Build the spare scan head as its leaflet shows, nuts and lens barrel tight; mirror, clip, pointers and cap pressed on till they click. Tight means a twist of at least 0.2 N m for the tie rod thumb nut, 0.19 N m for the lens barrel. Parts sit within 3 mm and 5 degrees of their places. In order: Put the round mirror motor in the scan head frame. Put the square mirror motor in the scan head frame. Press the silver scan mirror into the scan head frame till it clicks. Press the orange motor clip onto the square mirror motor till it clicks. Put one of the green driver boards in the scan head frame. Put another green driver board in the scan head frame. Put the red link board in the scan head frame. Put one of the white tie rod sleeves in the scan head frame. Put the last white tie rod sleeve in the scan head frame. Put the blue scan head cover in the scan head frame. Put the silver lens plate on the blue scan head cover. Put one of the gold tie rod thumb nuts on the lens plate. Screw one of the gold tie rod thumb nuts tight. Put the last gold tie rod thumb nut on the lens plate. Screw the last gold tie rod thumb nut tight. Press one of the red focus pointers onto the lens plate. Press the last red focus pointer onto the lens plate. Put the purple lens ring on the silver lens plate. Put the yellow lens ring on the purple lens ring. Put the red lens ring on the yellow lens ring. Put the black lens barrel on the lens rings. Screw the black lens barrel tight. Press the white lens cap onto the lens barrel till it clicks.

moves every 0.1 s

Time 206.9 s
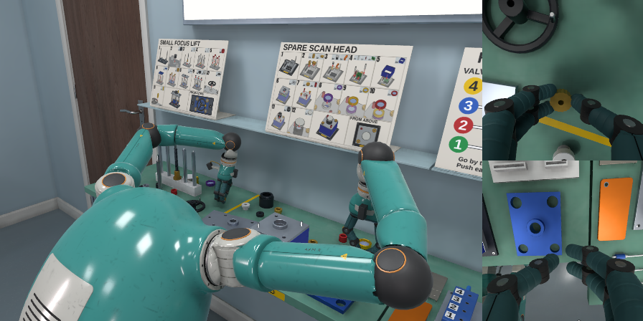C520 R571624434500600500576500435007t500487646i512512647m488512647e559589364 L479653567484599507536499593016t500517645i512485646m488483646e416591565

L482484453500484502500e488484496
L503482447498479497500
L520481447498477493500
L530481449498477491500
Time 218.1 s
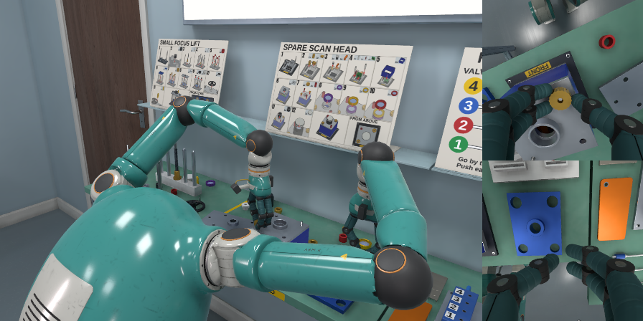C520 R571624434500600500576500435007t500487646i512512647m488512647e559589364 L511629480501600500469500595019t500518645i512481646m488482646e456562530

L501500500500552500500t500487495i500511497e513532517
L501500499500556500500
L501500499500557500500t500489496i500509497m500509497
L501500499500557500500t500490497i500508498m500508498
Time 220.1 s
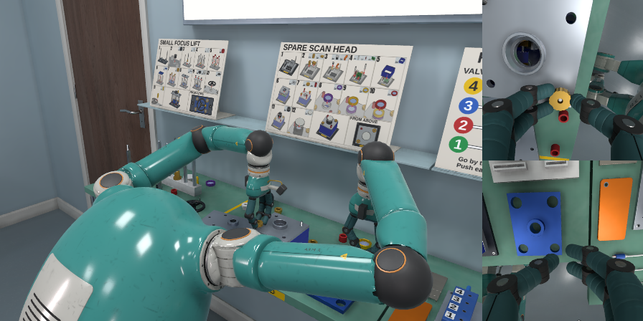C520 R571624434500600500576500435007t500487646i512512647m488512647e559589364 L511629479501600499434500425017t500517645i512483646m488483646e467587537

L500500501500557500500e499498500
L500500500500557499500e499500501
L500500501500557500500t500493498i500505498m500505499e500500500
L500500501501557500500e501502500
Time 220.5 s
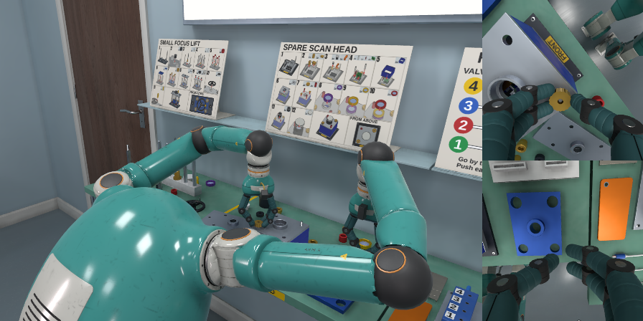C520 R571624434500600500576500435007t500487646i512512647m488512647e559589364 L511629480501600499400501500017t500517645i512483646m488483646e466586538

L501500500501557500500
L501500500500554500500
L500500500500534500500
L500500499500513500500t500495498i500503499m500503499
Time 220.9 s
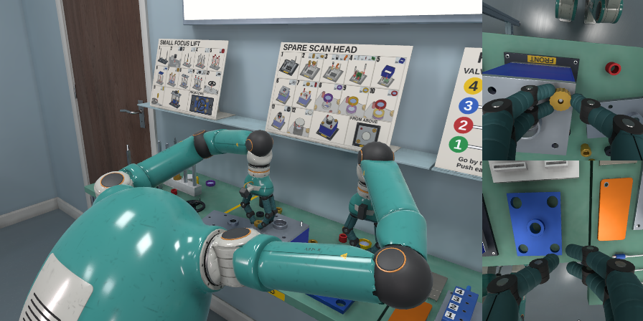C520 R571624434500600500576500435007t500487646i512512647m488512647e559589364 L511629480501600499424501564017t500517645i512483646m488483646e468590538

L500500499500502500500
hold
Lt500496499i500502500m500502500
L500500499500497500500t500499500i500501500m500501500e498495500
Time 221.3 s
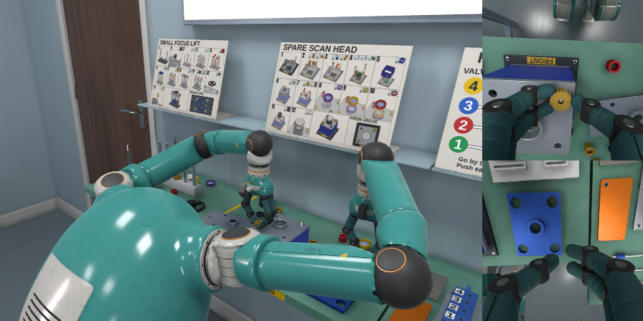C520 R571624434500600500576500435007t500487646i512512647m488512647e559589364 L511629480501600499425501566018t500518645i512483646m488483646e468590538

L500500499500492500500t500501500i500499500m500499500
L500500499500476500500t500502500i500498500m500498500
L500500499499458500500i500497500
L500500500499448500500i500498500
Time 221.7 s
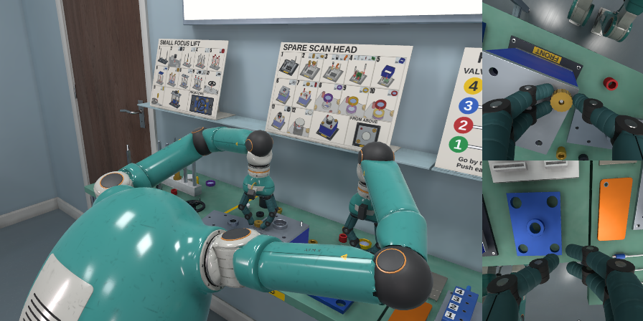C520 R571624434500600500576500435007t500487646i512512647m488512647e559589364 L511629480501600499407501536022t500520646i512482646m488481647e467587537

L500501500500445500500
L500500499500443500500t500501500e494484498
L500500500500443500500
L500499500500443500500
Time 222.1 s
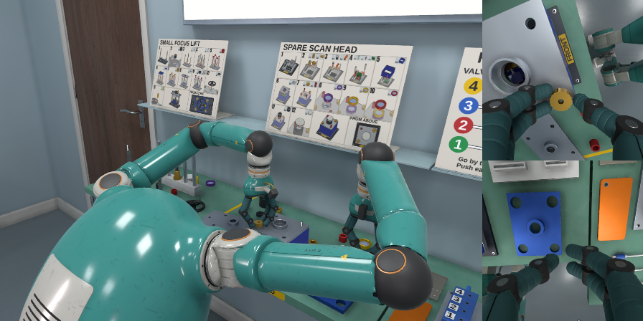C520 R571624434500600500576500435007t500487646i512512647m488512647e559590364 L511629479501600500415501447023t500521645i512481646m488480647e465582537

L500500499499443500500
L501500500499443500500i500499500m500499500e494485497
L501500500500443500500
L501500500500443500500
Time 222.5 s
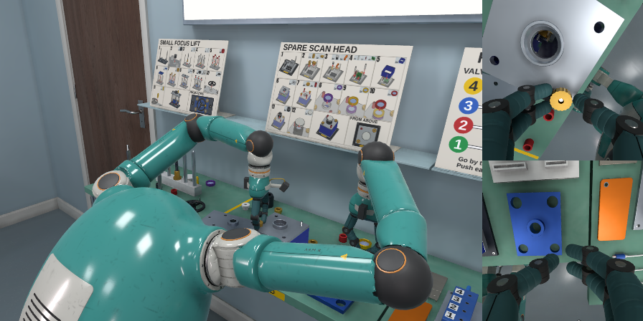C520 R571624434500600500576500435007t500487646i512512647m488512647e559589364 L512629479501600500484500401024t500521645i512480646m488480647e463575535

L501500500499443500500t500501500e493483495
L501500501499443500500
L501499501500443500500e496490496
L501500501500443500500
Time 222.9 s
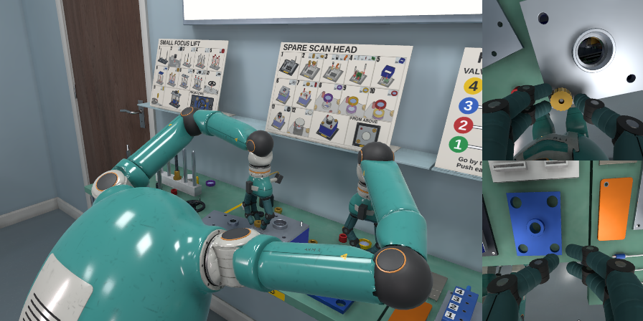C520 R571624434500600500576500435007t500487646i512512647m488512647e559589364 L512629479501600499563499422025t500522645i512480646m488480647e460570533

L501500500500443500500e500501500
L500500501499443500500
L500500501499443500500e500502502
L500499501500443500500e500499500
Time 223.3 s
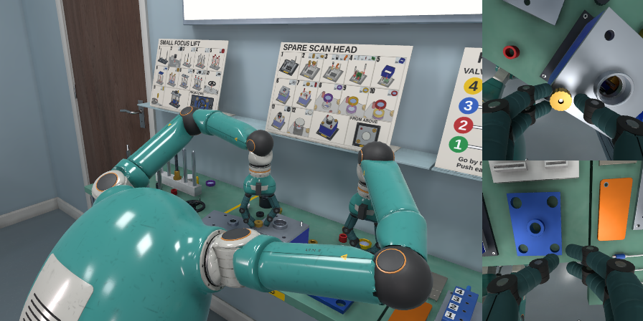C520 R571624434500600500576500435007t500487646i512512647m488512647e559589364 L512629480502600499600498496025t500522645i512480646m488480647e460569533

L500501501500443501500e501502501
L500500501500443501500e501502501
L500500501499443500500e500501501
L500500500499443500500e498499501
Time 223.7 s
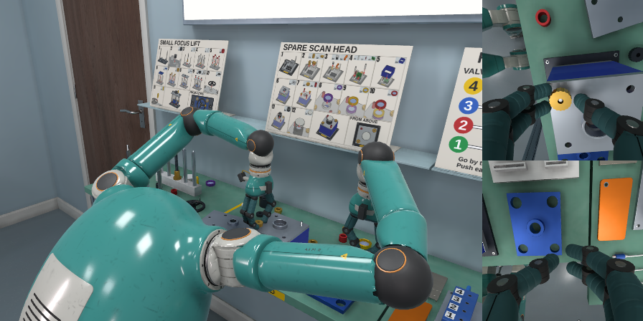C520 R571624434500600500576500435007t500487646i512512647m488512647e559589364 L512629480501600499570500572025t500522645i512480646m488480647e460570534

L499500500500443500500e499499500
L499500501500443500500
L499500501500444500500
L499500500499444501500
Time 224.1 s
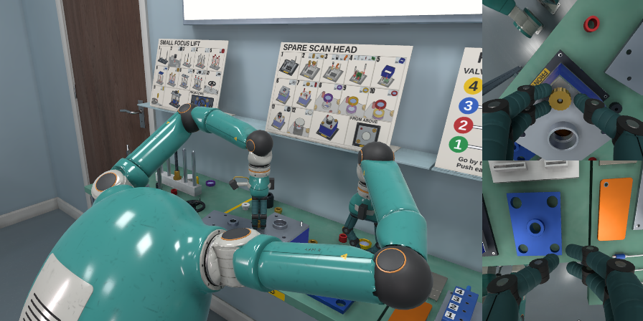C520 R571624434500600500576500435007t500487646i512512647m488512647e559589364 L512629480502600500503500600025t500522645i512480646m488480647e458567533

L499500500499447500500
L500500500500466500500
L499500500500487500500
L500500500
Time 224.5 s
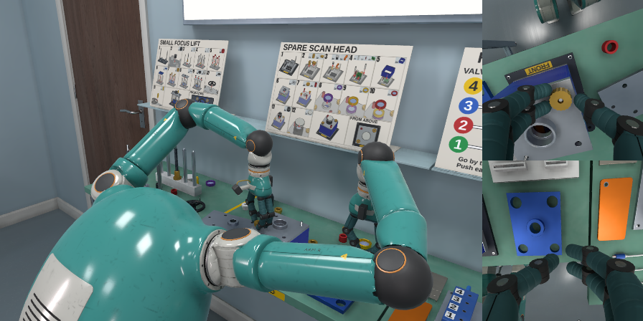C520 R571624434500600500576500435007t500487646i512512647m488512647e559589364 L511629480501600499453501589025t500522645i512480646m488480647e457562530

hold
L500500500500501500500t500496500i500504500m500504500
L500500500500503500500t500497499i500502499m500503499
L500500500500508500500t500490497i500507498m500508498
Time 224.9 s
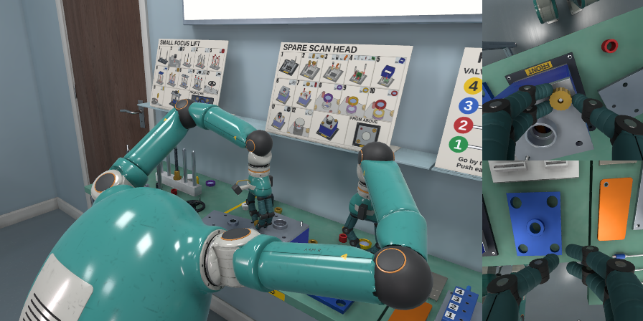C520 R571624434500600500576500435007t500487646i512512647m488512647e559589364 L512629480501600499457501590021t500519645i512481646m488482646e457563531

L500500500500524500500t500488495i500510497m500510497
L501500500501542500500t500488496i500510497m500510497
L501500500501553501500t500490496m500508497e511524510
L501500500500556501500m500509497
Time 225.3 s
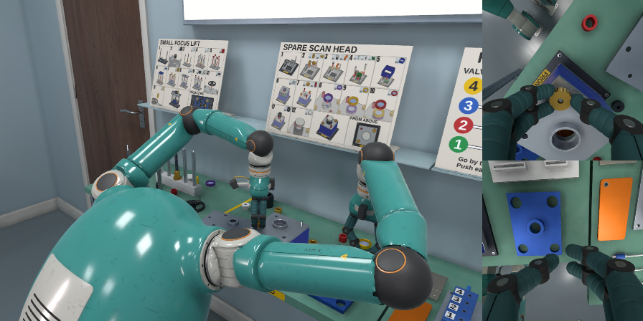C520 R571624434500600500576500435007t500487646i512512647m488512647e559589364 L512629480501600500508500600016t500517644i512483646m488483646e459569533

L500500500500557500500t500491497m500508498
L500500499500558499500i500507498
L500500499501557500500t500492497m500507498
L500500499501557500500i500506499m500506498e506511501
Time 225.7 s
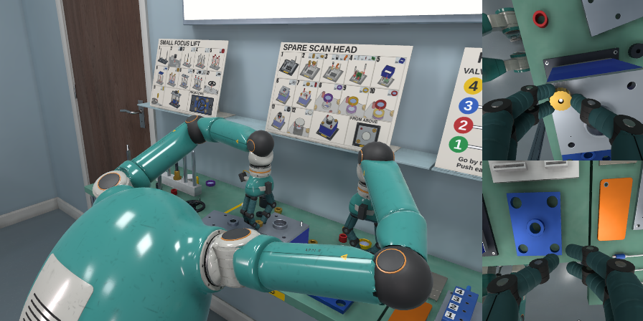C520 R571624434500600500576500435007t500487646i512512647m488512647e559589364 L512629480501600500580499560016t500517645i512484646m488484646e463577536

L500500499500557500500t500493498i500505499
L500500499500558500500i500504499m500505498e505511502
L500500499500558500500t500494498
L500500499500558500500t500494498i500503499m500504499
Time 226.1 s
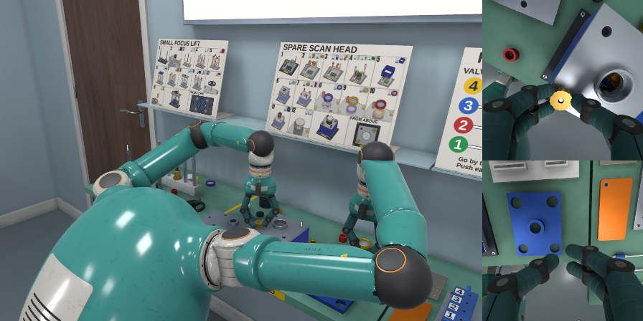C520 R571624434500600500576500435007t500487646i512512647m488512647e559589364 L512629480501600499598499480017t500517645i512483646m488484646e465582537

L499500499500558500500t500495498m500503499
L499500499500557500500
L499500499500557500500i500503499e502505500
L499500500500557500500t500496498e498496500
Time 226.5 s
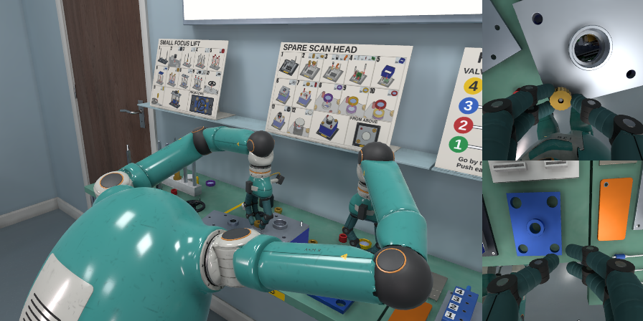C520 R571624434500600500576500435007t500487646i512512647m488512647e559589364 L512629479501600499550499413017t500517645i512483646m488484646e467587537

L499500500500558499500e498495500
L499500500500558500500
L499500500500557500500t500494498i500504498m500504498e499498500
L500500500500557500500t500493498i500505498
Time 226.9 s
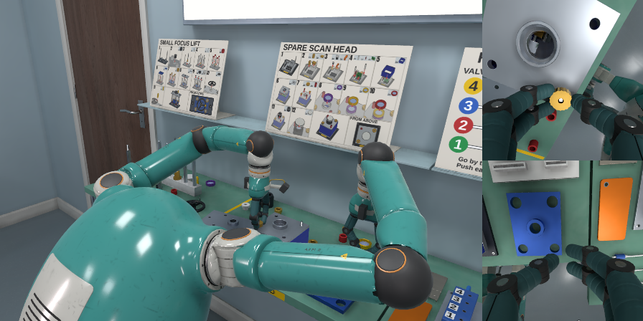C520 R571624434500600500576500435007t500487646i512512647m488512647e559589364 L511629479501600500458500409017t500517645i512483646m488484646e467586537

L499500500500558500500t500493498i500506498m500505498e499500501
L500500500500558500500t500492497m500506498e499498500
L500500501500558500500
L500500501500557500500e499500501
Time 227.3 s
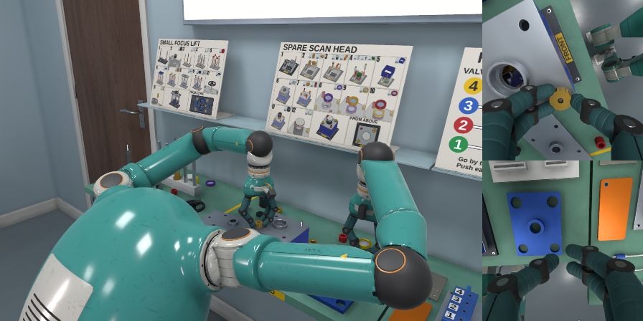C520 R571624434500600500576500435007t500487646i512512647m488512647e559589364 L511630480501600500404500473016t500517644i512483646m488484646e467587537

L500500500500558500500e499498500
L500500500500558500500
L500500500500557500500
L500500500500554500500e504510500
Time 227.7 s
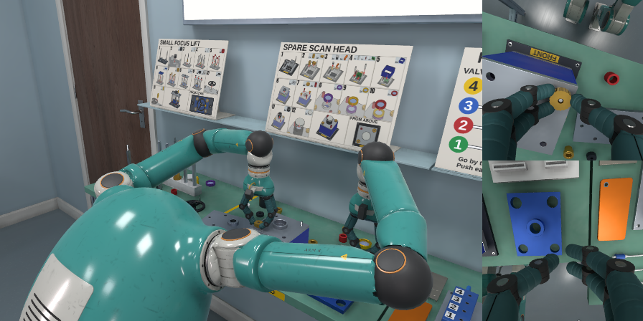C520 R571624434500600500576500435007t500487646i512512647m488512647e559589364 L511629480501600500416501553016t500517644i512483646m488484646e468589538

L500500499500534500500
hold
L500500499500502500500
hold
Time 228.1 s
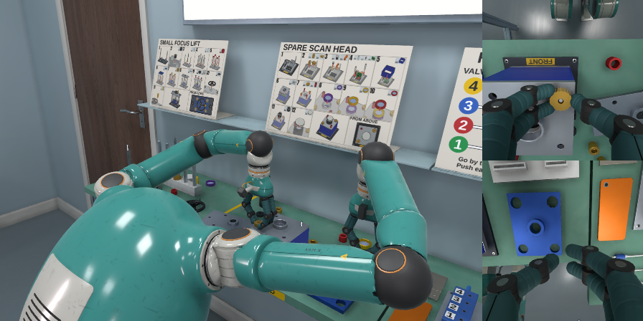C520 R571624434500600500576500435007t500487646i512512647m488512647e559589364 L511629480501600500428501570016t500517644i512483646m488484646e468590538

hold
L500500499500497500500t500495499i500504499m500504499
L500500499500492500500t500498500i500501500m500501500
L499500499500475500500t500501500i500499500m500499500
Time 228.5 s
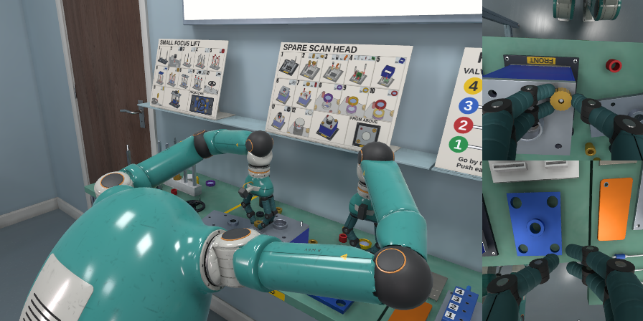C520 R571624434500600500576500435007t500487646i512512647m488512647e559589364 L511629480501600500422501563018t500518645i512483646m488483646e468590538

L499500499500457500500t500501500i500498500m500498500
L499500499500447500500
L500500499500444500500e495486499
L500500500500442500500t500500499
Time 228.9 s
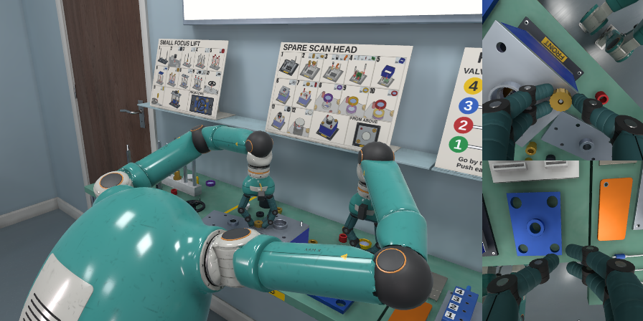C520 R571624434500600500576500435007t500487646i512512647m488512647e559589364 L511629480501600500400501501021t500519645i512481646m488481646e466586537

L500500500499442500500
L501500500499443500500e494487499
L501500500500443500500
L501500499500443500500
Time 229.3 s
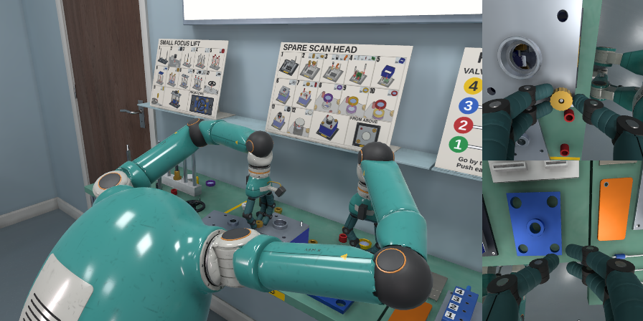C520 R571624434500600500576500435007t500487646i512512647m488512647e559589364 L511630479501600500442500419022t500520644i512481646m488481646e464580536

L501500499500442500500e494484496
L501500500500442500500
L501499501500442500500
L501499501500443500500e493483494
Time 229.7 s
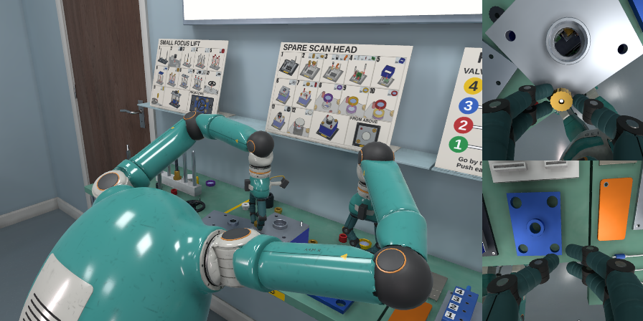C520 R571624434500600500576500435007t500487646i512512647m488512647e559589364 L512629479501600500523500403021t500520644i512481646m488481646e462573534

L501500501500443500500
L501500500500442500500e496492497
L500500501500442500500e499498500
L500500501500443500500e500501501
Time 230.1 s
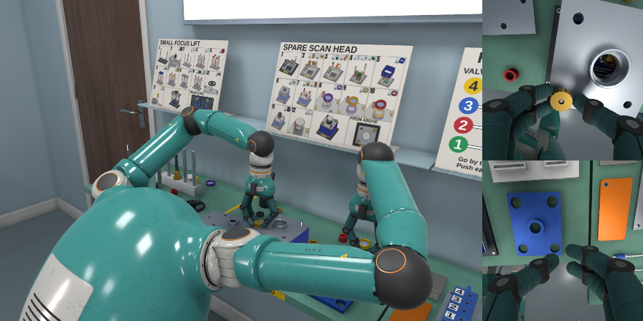C520 R571624434500600500576500435007t500487646i512512647m488512647e559589364 L512629480501600500588499453022t500520644i512481646m488481646e460569533

L500500501500443499500
L500500501500442500500e499499500
L500499501500443500500m500499500e500500500
L500501501500443500500e500501501
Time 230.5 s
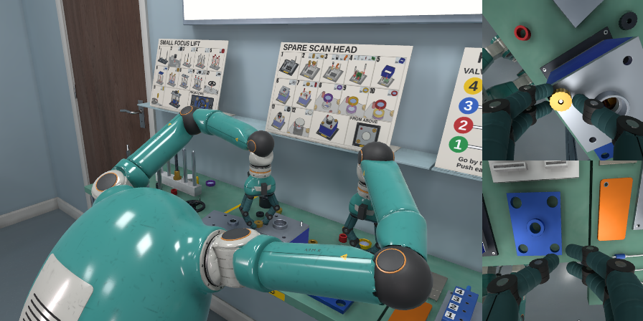C520 R571624434500600500576500435007t500487646i512512647m488512647e559589364 L512629480501600500593499536022t500520644i512481646m488481646e460569533

L500500501500442500500e498497500
L499500501500442500500m500501500e499499500
L499500501500443500500t500501501i500499500
L500500500500443500500e498497499
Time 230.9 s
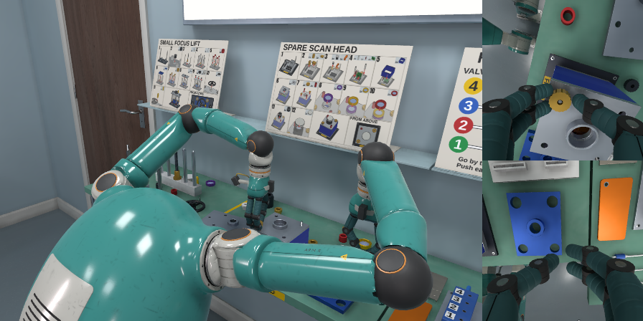C520 R571624434500600500576500435007t500487646i512512647m488512647e559589364 L512629480501600500535500594023t500520645i512481646m488480646e459567532

L500499500500443500500
L499500500499442500500
L499500500500446500500
L499500500500466500500
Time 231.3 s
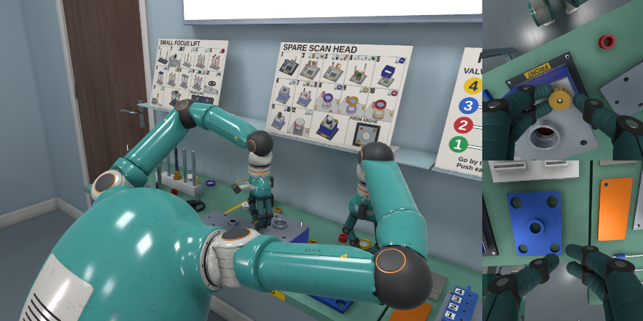C520 R571624434500600500576500435007t500487646i512512647m488512647e559589364 L511629480501600500458500591023t500521645i512480646m488481646e457563530

hold
L500500501500498500500
Li500501500
L500500500
L500500500500501500500t500497500i500499500m500499500
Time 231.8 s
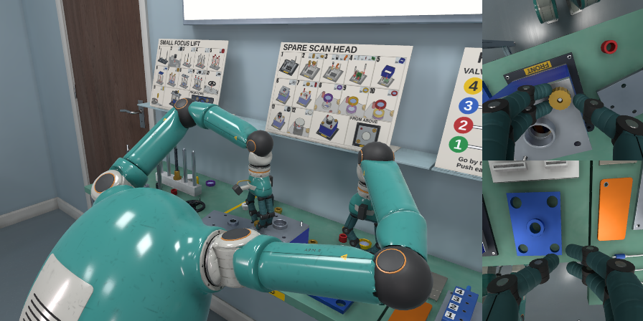C520 R571624434500600500576500435007t500487646i512512647m488512647e559589364 L511629480501600500453501589023t500521645i512480646m488481646e456562530

L500500500500503500500t500495498i500503499m500503499
L500500500500507500500t500489496i500508497m500509497
L500501500500524500500t500484493i500513495m500514495
L500501500500542500500t500486494i500512496m500512496
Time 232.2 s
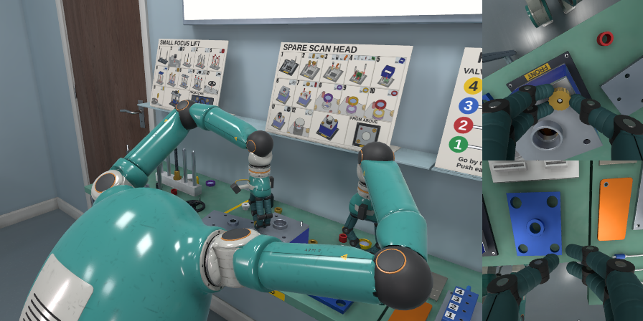C520 R571624434500600500576500435007t500487646i512512647m488512647e559589364 L512630480501600500477501597016t500516644i512482645m488483645e457563531

L501500499500553500500t500487495i500511497
L501500499500556500500
L500500499500557500500i500509498
L500500499500558500500t500488495m500510497
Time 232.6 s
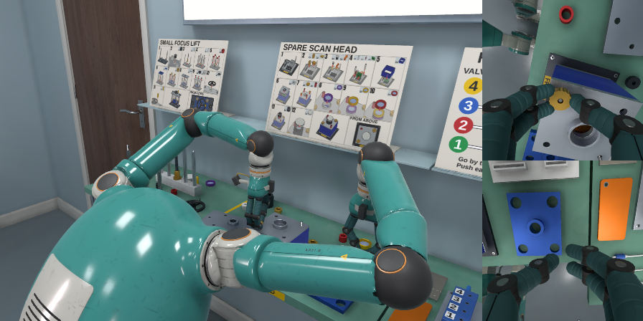C520 R571624434500600500576500435007t500487646i512512647m488512647e559589364 L512630480501600499556500583016t500516644i512483645m488484645e460571534

L500500499500558500500t500489496i500508498m500509498
L500500499500557500500i500507498m500508498
L499501499501557500500t500490496e506513503
L499501499501557500500t500491496i500506498m500507497
